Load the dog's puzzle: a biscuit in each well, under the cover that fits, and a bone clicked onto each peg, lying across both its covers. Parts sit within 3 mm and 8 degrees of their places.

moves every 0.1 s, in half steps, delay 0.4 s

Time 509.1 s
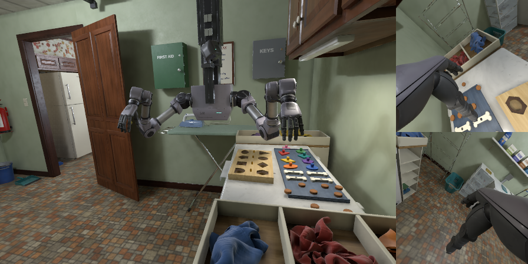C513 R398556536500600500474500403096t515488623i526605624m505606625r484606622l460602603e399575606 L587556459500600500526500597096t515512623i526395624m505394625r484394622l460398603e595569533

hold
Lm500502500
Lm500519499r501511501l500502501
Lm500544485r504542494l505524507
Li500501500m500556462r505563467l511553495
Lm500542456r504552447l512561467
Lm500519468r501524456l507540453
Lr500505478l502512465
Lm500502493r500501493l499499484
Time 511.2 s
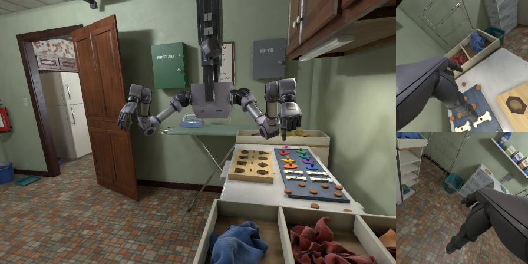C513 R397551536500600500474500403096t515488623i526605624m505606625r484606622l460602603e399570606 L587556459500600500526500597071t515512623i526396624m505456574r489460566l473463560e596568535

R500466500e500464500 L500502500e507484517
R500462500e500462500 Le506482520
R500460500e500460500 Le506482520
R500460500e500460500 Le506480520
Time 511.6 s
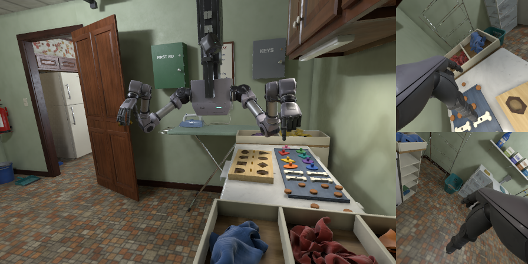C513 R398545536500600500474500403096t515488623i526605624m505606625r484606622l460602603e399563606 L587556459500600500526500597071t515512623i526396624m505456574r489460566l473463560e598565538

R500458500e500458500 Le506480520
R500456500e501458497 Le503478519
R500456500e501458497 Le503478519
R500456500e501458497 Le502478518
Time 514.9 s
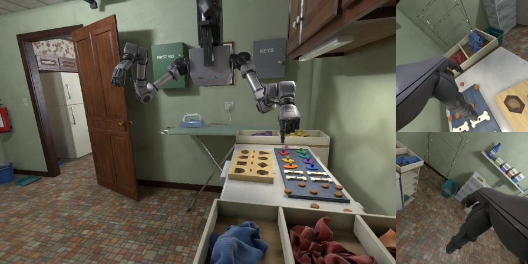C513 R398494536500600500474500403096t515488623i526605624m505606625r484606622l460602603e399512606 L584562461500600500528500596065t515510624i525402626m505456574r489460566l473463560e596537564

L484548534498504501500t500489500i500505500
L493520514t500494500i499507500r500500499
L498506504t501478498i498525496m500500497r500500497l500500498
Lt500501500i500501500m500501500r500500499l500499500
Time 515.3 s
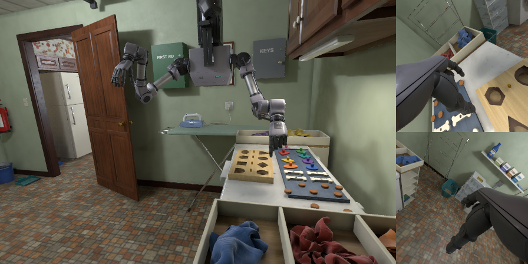C513 R397494536500600500474500403096t515488623i526605624m505606625r484606622l460602603e399512606 L577583473499600498533502594046t515497625i524415626m505456574r489460566l473463560e592544577

Lt500497500i500501500
Lt499508501i501487502m500500502r500500502l500500501
Lt500504500
Lt500503500 B502499502
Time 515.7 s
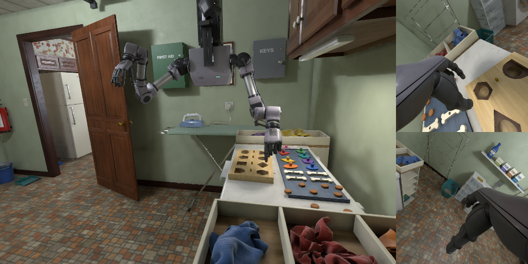C513 R398494536500600500474500403096t515488623i526605624m505606625r484606622l460602603e399512606 L575588476499600497534503594022t516481624i522432624m505456573r489460565l473463559e592545580

B507495508
B514491515
L497500499 B520488521
B526485526
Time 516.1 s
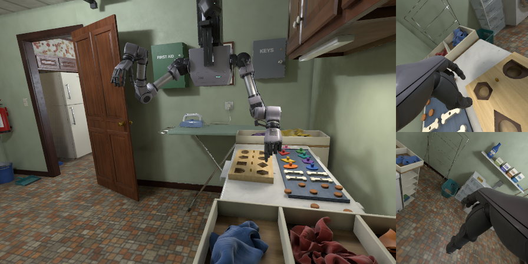C513 R398494536500600500474500403096t515488623i526605624m505606625r484606622l460602603e399512606 L576588476499600497534503594033t515487625i523421626m505457575r489460566l473462560e592545580

B532481533
B537478538
B542476543
B546473548
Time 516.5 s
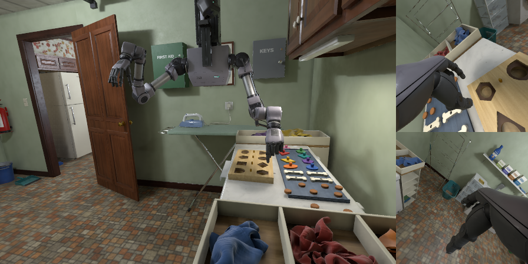C513 R397494525500600500479500402096t515488623i526605624m505606625r484606622l460602603e394512592 L578588473499600497529503596034t515487625i523420626m505456575r489460566l473462560e588545577

B550471552
B553470555
B557468559
B559467561
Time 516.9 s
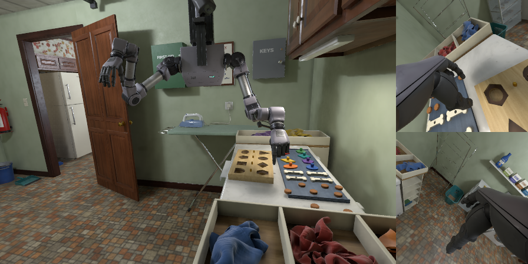C513 R397494496500600500491500400096t515488623i526605624m505606625r484606622l460602603e385512560 L582588467499600497517503598034t515487625i523420626m505456575r489460566l473462560e579545571

B562466563
B561466562
B562465564
B562466564
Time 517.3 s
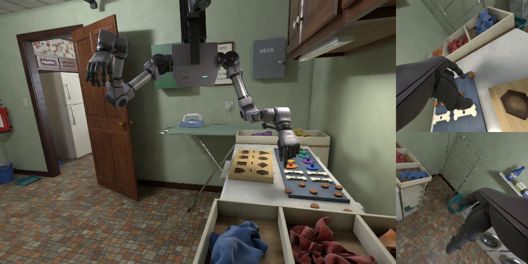C513 R403494456500600500509500400096t515488623i526605624m505606625r484606622l460602603e380512515 L591588460500600497500503600034t515487625i523420626m505456575r489460566l473462560e570545561

B561466563
B560467561
B558468559
B554469556
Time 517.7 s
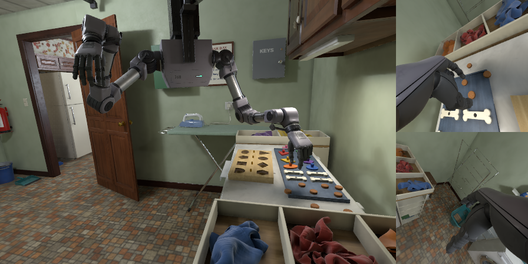C513 R418494413500600500528500404096t515488623i526605624m505606625r484606622l460602603e384512467 L601588453500600497481503598034t515487625i523420626m505456575r489460566l473462560e561545549

B551471554
B546474548
B542475544
B537478538
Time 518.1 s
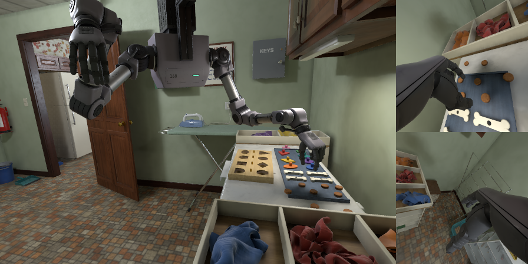C513 R440494375500600500545500411096t515488623i526605624m505606625r484606622l460602603e397512423 L613588448501600497463503593034t515487625i523420626m505456575r489460566l473462560e556545535

B531482533
B526485527
B520488521
B515491516
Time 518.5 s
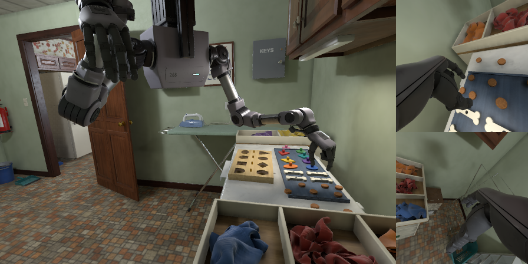C513 R462494348500600500558500418096t515488623i526605624m505606625r484606622l460602603e411512391 L622587446501600497450503586034t515487625i523420626m505456575r489460566l473462560e553545525

B509494509
hold
hold
hold
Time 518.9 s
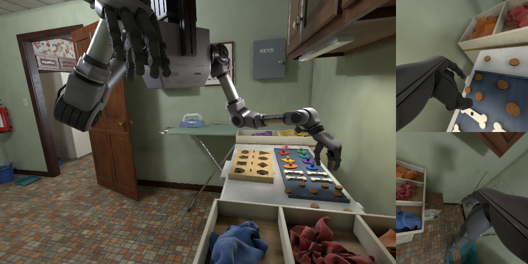C513 R476494336500600500564500423096t515488623i526605624m505606625r484606622l460602603e420512377 L628588446502600497443503582034t515487625i523420626m505456575r489460566l473462560e552545519

hold
hold
hold
L498514501t500496500i500503500
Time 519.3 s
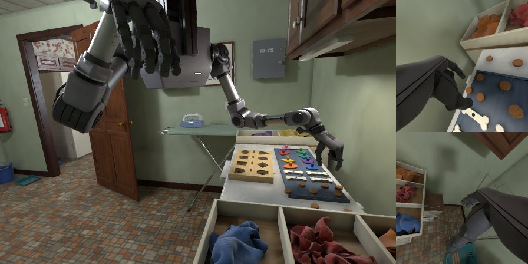C513 R477494334500600500565500424096t515488623i526605624m505606625r484606622l460602603e421512375 L628588446502600498442503582034t515487625i523420626m505456575r489460566l473462560e552545519

L497532499t500493499i500506499m500500499r500500499
L496556501t501476495i498522495m500500497r500500498l500500498
L496568501t500497500i500504500m500500499r500500499l500500499
L494560502t500505501i501495501m500500501r500500501l500500501
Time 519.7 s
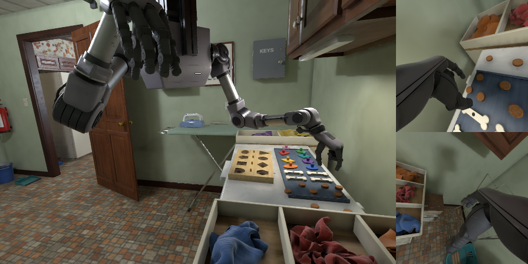C513 R477494334500600500565500424096t515488623i526605624m505606625r484606622l460602603e421512375 L628589446502600498442503582033t515487625i523420626m505456575r489460566l473462560e552546519

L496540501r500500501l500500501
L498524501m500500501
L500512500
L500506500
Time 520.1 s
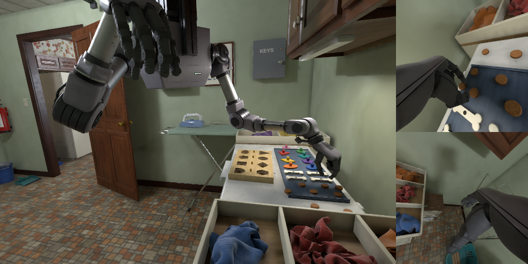C513 R477494334500600500565500424096t515488623i526605624m505606625r484606622l460602603e421512375 L627602446501600498442503582019t515477624i523429625m505456573r489460565l473462559e550546516

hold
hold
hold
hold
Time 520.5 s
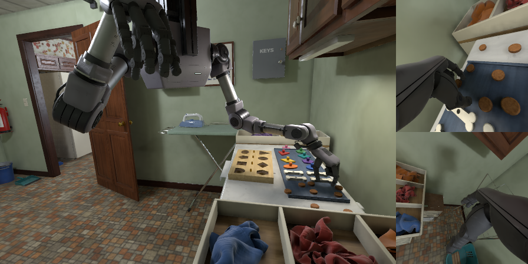C513 R477494334500600500565500424096t515488623i526605624m505606625r484606622l460602603e421512375 L627605446502600498442503582029t515484625i523423626m505456574r489460566l473462559e549546516

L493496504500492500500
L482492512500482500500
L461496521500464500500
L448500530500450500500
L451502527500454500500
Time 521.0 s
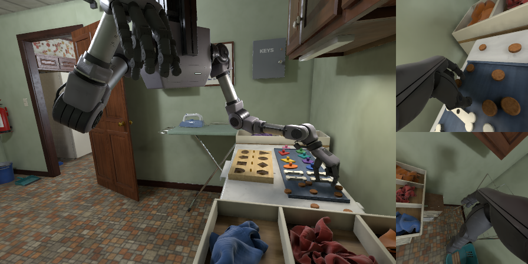C513 R477494334500600500565500424096t515488623i526605624m505606625r484606622l460602603e421512375 L627605446502600498441503581029t515484625i523423626m505456574r489460566l473462559e548547516

L465502520500466500500
L482504509500480500500
L493508504
hold
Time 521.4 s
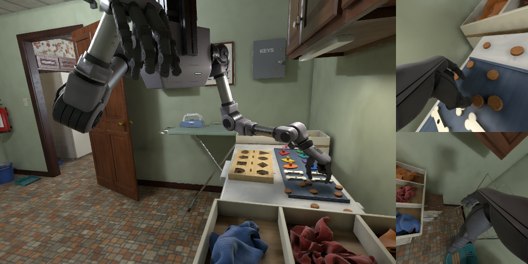C513 R477494334500600500565500424096t515488623i526605624m505606625r484606622l460602603e421512375 L618604452502600498421503561029t515484625i523423626m505456574r489460566l473462559e534550519

L498502501
hold
hold
hold
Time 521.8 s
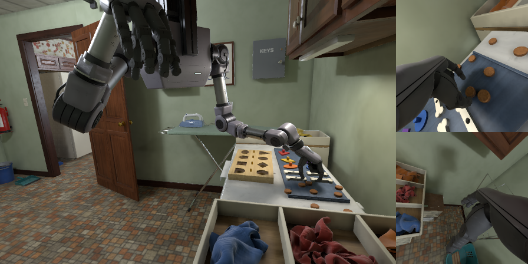C513 R477494334500600500565500424096t515488623i526605624m505606625r484606622l460602603e421512375 L615605454502600498413503550029t515484625i523423626m505456574r489460566l473462559e531551519

L498508501t500496500i500504500
L496514501t500494500i500505500
L496518501i500505500
L498518501500498500500t500495500i500505500
L498512501t500495500i500505500
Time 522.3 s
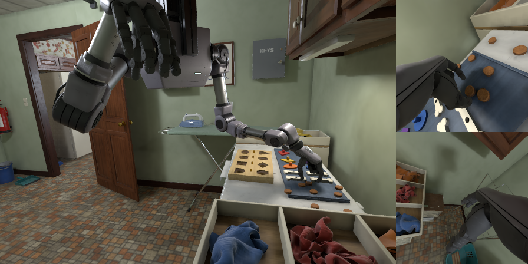C513 R477494334500600500565500424096t515488623i526605624m505606625r484606622l460602603e421512375 L614606454502600498414503550028t515483625i523424626m505456574r489460566l473462559e531551519

L500506500i500505500
L500502500t500495500i500505500
Lt500495500i500505500
Lt500494500i500505500
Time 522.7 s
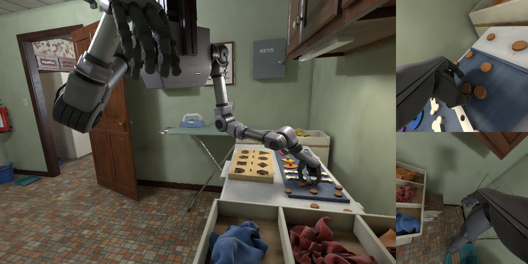C513 R477494334500600500565500424096t515488623i526605624m505606625r484606622l460602603e421512375 L614609454502600498413503550018t515477625i522431626m505456574r489460566l473462559e530551519

Lt500496499i500503499
Lt500494498i499505498m500500497r500500498l500500498
L500500500r500500497
L500484500t501492498i500508498m500500497l500500497
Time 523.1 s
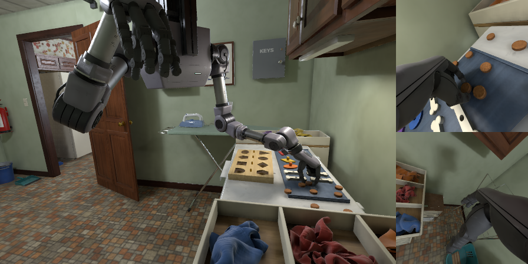C513 R477494334500600500565500424096t515488623i526605624m505606625r484606622l460602603e421512375 L614609454502600498413503549013t515474625i522435626m505456574r489460566l473462559e530551519

L495464503502502499500m500500497r500500497
L474450515502508499500
L446446531500516500500m500500497r500499498l500499498
L419464544500524500500
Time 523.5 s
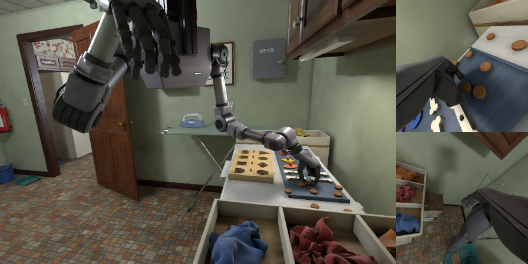C513 R477494334500600500565500424096t515488623i526605624m505606625r484606622l460602603e421512375 L613608454502600498413503549012t514473624i522435625m505456572r489460563l473462557e530551519

L403484552500528500500
L394496558499530503500
L396500556499530503500
L403504552498530501500
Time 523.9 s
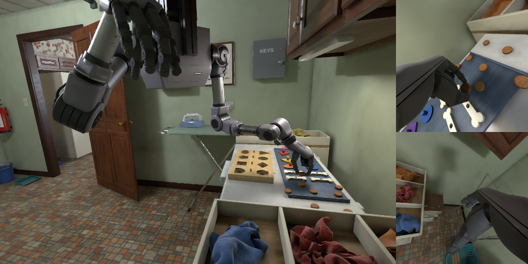C513 R477494334500600500565500424096t515488623i526605624m505606625r484606622l460602603e421512375 L603598460503600499419503559012t514473624i522435626m505456568r489459561l473462555e521551529

L409510548498526501500
L437516535501518502500
L463522520501512502500
L482520509
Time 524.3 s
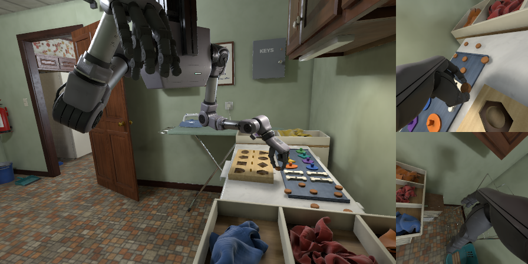C513 R477494334500600500565500424096t515488623i526605624m505606625r484606622l460602603e421512375 L580598472503600498435503576012t514473624i522435626m505456568r489459561l473461555e504545546

L493514504
L500506500
hold
hold
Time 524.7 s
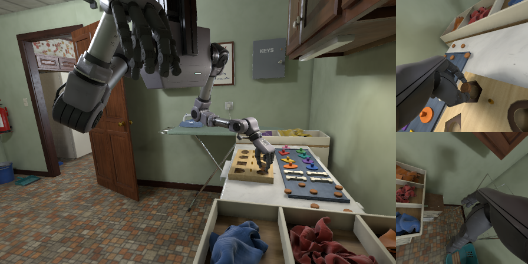C513 R477494334500600500565500424096t515488623i526605624m505606625r484606622l460602603e421512375 L570601478502600498442503582012t514473624i522435626m505456568r489459561l473461555e497541551

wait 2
L499506498t501496499i499504499r500500499
L499510498t499500500i500501500r500500501
L499508498t500501500i500499500r500500501
Lr500500501
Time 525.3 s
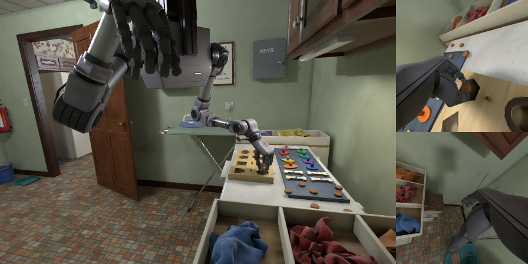C513 R477494334500600500565500424096t515488623i526605624m505606625r484606622l460602603e421512375 L570602478502600498442503582012t514473624i522435626m505456568r489459561l473461555e497541551

Lt501501500i500499500
Li500499500r500500499
L500496500t500505500i500495500
L502492499t500508500i501492500m500500503r500501502l500501502
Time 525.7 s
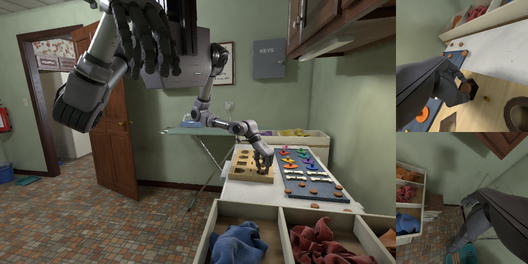C513 R477494334500600500565500424096t515488623i526605624m505606625r484606622l460602603e421512375 L570604477502600498442503582014t514475624i522434626m505456568r489459561l473461555e496541551

L508482495498502501500t500508500i501491500m500500505r500501504l500501504
L520472487498506501500m500500505
L548474464500510500500r500500503l500500503
L577482442500516500500m500500502
